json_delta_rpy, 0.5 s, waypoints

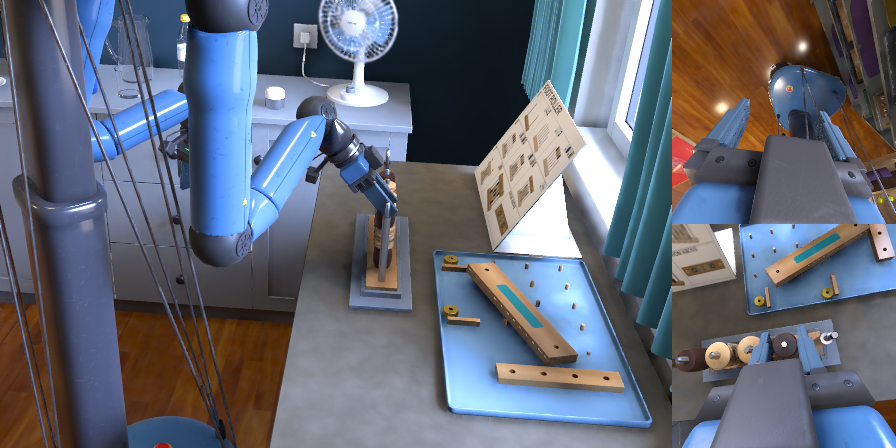R 435 -200 167, 49 -42 -76, -65 -76 0, 36. L 256 233 64, 0 0 -100, 10 -100 0, 94. Base. Camera -476 -1188 832, 55 69 -47, 80 -60 4

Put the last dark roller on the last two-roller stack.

{"right": {"position": {"x": -0.6, "y": 0.2, "z": 0.3}, "grip": 0.54}, "left": {"position": {"x": 0.0, "y": 0.1, "z": -0.1}}}
